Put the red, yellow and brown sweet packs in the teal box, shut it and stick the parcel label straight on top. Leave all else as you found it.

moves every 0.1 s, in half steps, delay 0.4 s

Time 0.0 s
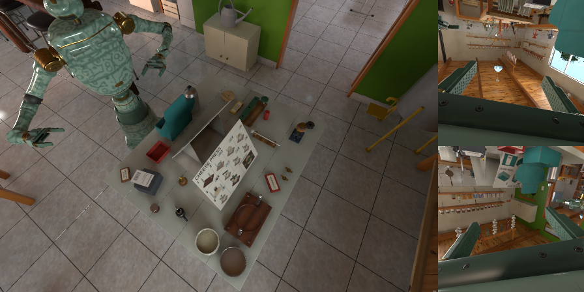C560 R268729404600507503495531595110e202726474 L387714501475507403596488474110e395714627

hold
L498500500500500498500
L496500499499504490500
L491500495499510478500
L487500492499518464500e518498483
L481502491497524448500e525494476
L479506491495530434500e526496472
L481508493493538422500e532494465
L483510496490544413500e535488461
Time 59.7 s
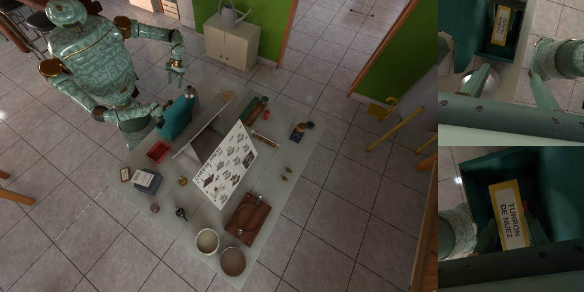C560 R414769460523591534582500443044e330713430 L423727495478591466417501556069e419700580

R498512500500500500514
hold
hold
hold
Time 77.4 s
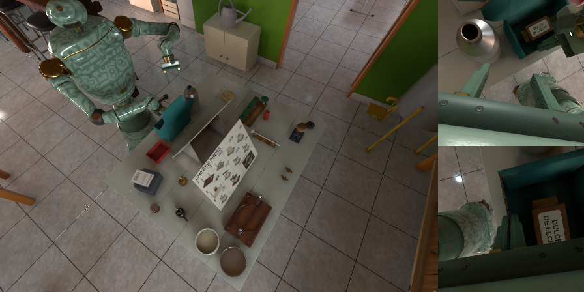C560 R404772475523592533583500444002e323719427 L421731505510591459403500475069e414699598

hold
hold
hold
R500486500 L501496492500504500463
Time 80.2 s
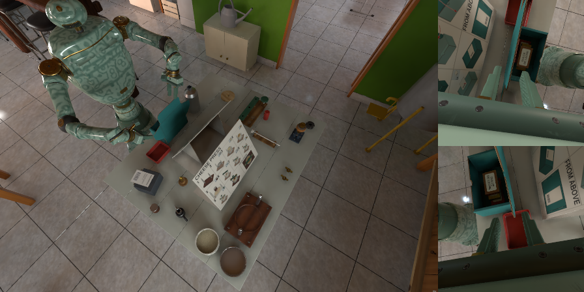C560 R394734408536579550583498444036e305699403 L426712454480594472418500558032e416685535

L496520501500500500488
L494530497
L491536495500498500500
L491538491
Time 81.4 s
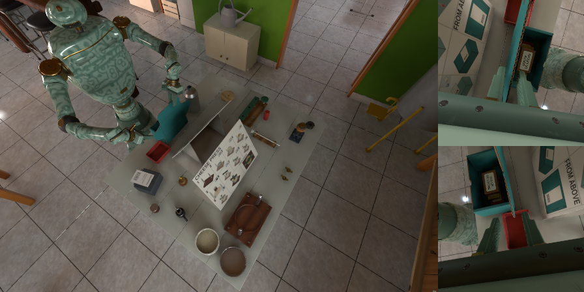C560 R394735408536579550582498443036e305699403 L423725452481594472418500557020e414693534

hold
hold
L498500500497500496500
L496500503495500491500
L493502505490500483500
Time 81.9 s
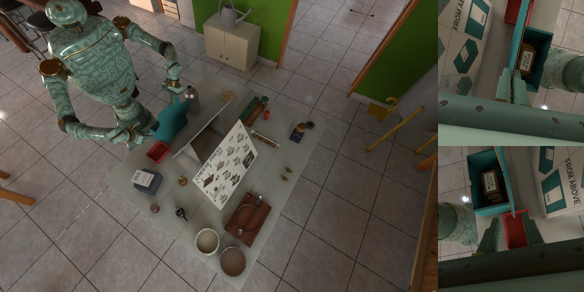C560 R394735408536579550582498443036e305699403 L424725452481594472418500557004e414693534

L489506508484500474500e505540540
L487508508480500470500
L489510508480500468500
L489512508480500470500
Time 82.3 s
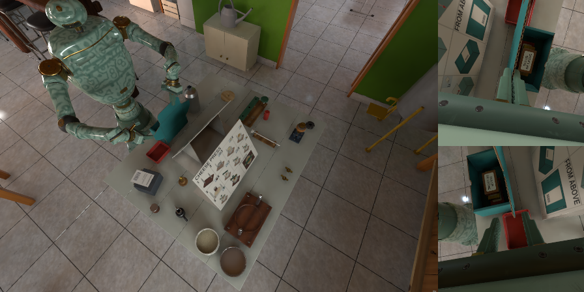C560 R394735408536579550582498443036e305699403 L423725452483594470418504557002e414694536

L489514506480500470500
L491516505480500468500
L491518505480502470500
L491520505480502470500
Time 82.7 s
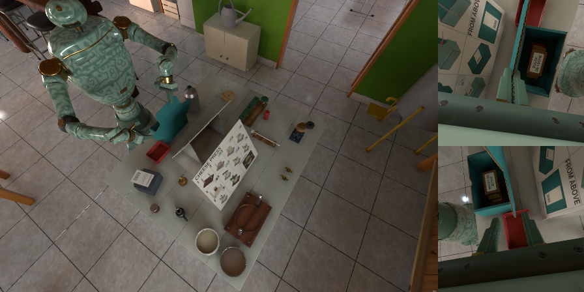C560 R394735408536579550582498443036e305699403 L421725454502590457421528555002e415702545

L491520505480502472500
L493522505482502472500
L493522505482502472500
L493522505482502474500
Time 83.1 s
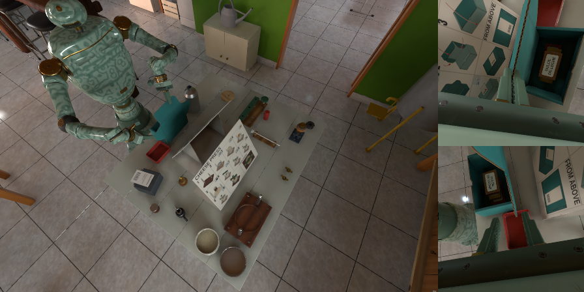C560 R393735408536579550582498443036e305699403 L419726455522579443430554548002e414710553

L494522503482502474500
L494522503482502474500
L494522503482502474500
L496522503482502474500
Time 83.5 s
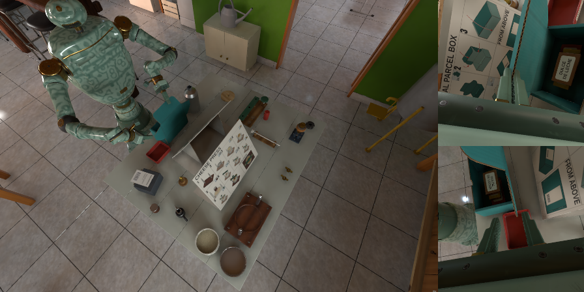C560 R393735408536579550582498443036e305699403 L417729456539562432446575537002e410719561

L496522503482502474500
L496524503485500476500
L496526503485500476500
L499532504485500478524
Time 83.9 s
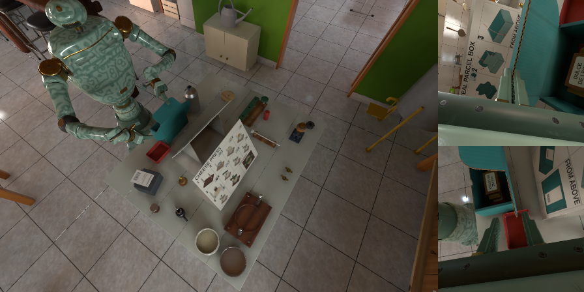C560 R394735408536579550582498443036e305699403 L416731457551540424464590524002e405727568

L497540505490500483500
L499544504492500487500
L498544502492500489500
L500542500495500493500
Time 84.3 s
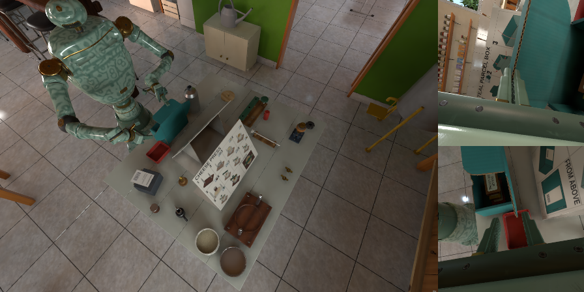C560 R394735408536579550582498443036e305699403 L415734458557516419486598510002e399733573

L502534500
L502520502503498504500
L497502510508498511500
L493484521513500518500
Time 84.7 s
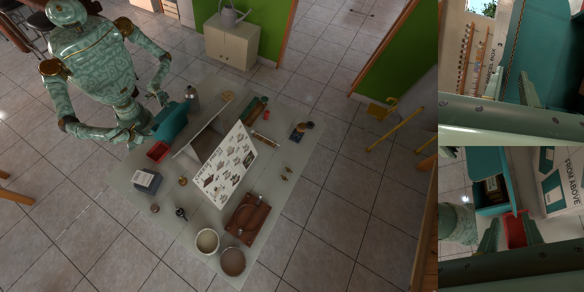C560 R394735408536579550582498443036e305699403 L414741458557501418498600501027e393737575

L488470530518500526500e529474520
L487462536522500531510
L489458540523500533500
L494458541522500531500
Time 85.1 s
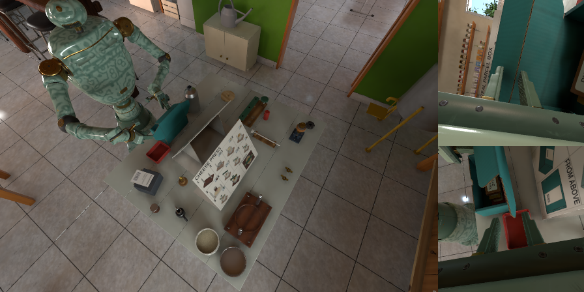C560 R394735408536579550582498443036e305699403 L414745459558503418497600501026e392738576

L498460543522500531500
L507466539524498531500
L521476535524498531500
L531484534524498529500
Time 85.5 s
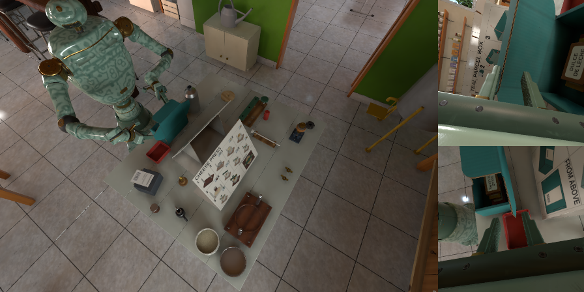C560 R394735408536579550582498443036e305699403 L412737466554526420476596516036e398732580

L535486536524498531500
L537488533524498531500
L537490531524498529500
L538494525524498529500
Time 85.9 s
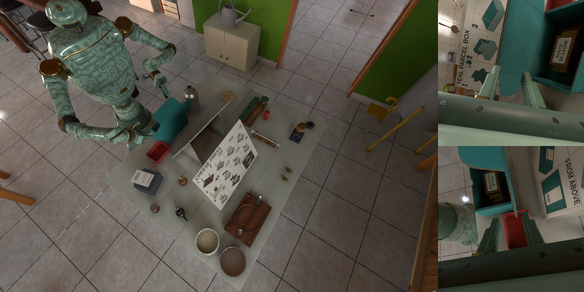C560 R394735408536579550582498443036e305699403 L413731475546551427456584531036e405725582

L540498515524496531500
L541504505524496531500
L540508497524498529500
L542508494524498529500
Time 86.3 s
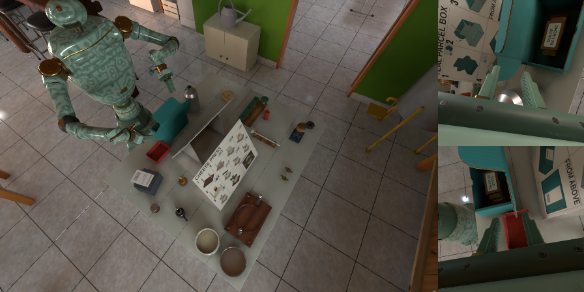C560 R394735408536579550582498443036e305699403 L421729482533572439439566544036e413714583

L540508495524498529500
L539510493524498529500
L537514487524498529500
L530512484520498526500
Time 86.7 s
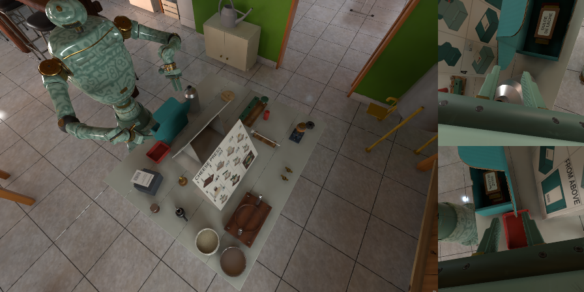C560 R394735408536579550582498443036e305699403 L430730483517587454426542553036e418706577

L520510487515498520500
L513506492510498511500
L506502497505498503500
hold
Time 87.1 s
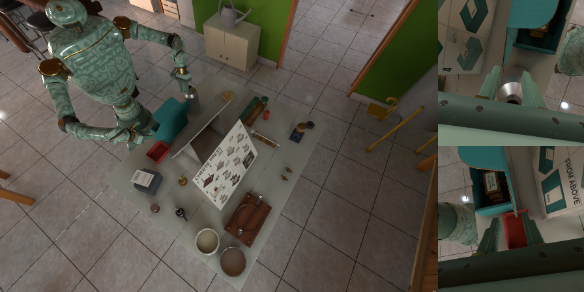C560 R394735408536579549582498443036e305699403 L438732481499595469420518557036e420699564

hold
R506508503 L499510496
R513518506500500500486 L499520490500500500486
R520526511 L498532486
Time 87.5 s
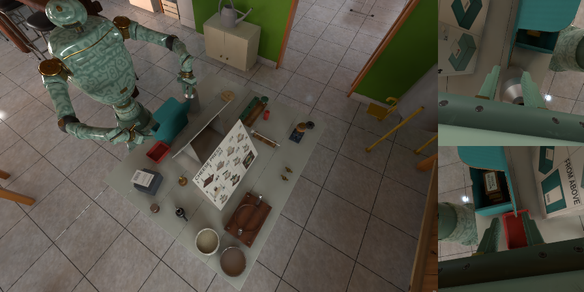C560 R394735408536579550582498443036e305699403 L442734479487597479418501557036e420696556

R522532515 L498538484
R519534520500498500500 L498540488500498498500
R515530520 L497538490
R510524517 L495530495
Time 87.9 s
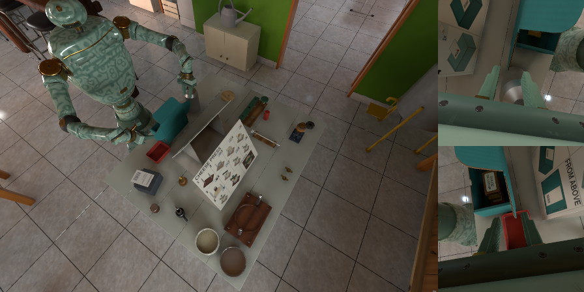C560 R395737408536579550582498444022e307700404 L441736478487597479418501557025e420697555

R506518511 L495520497
R503508508 L498508498
hold
L498500500
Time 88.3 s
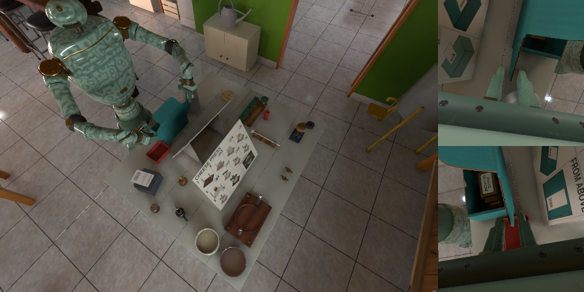C560 R399744412535579550583498444022e311703407 L441745475488597479418502557022e418701552

R498498500500500500478 L498500500500500500478
hold
hold
hold
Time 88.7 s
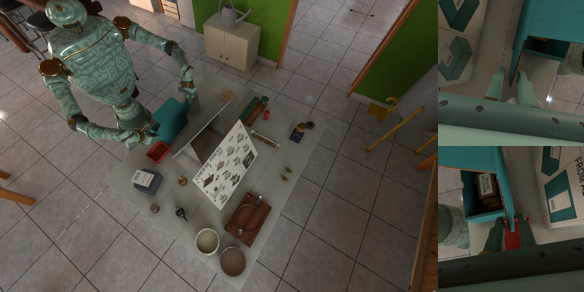C560 R401746414535579550583498444022e312704408 L441747474488597479418502557022e417702552

R500500500500502500500
R498500502500506500500 L498498500500494500500
R496500503500512500500 L494498503500488500500
R493500507500522500500 L491498505498478498500
